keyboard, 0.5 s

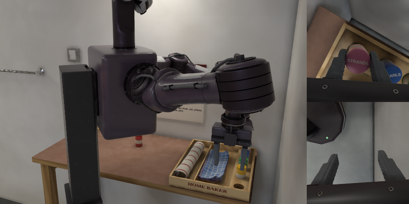R 229 431 809, -1 100 0, 94 1 -35, 66. L 447 576 1303, 26 96 1, 5 0 -100, 37. Base. Camera 672, 0 28 96, 100 0 0

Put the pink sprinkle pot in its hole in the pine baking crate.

L> a2 w1 x3
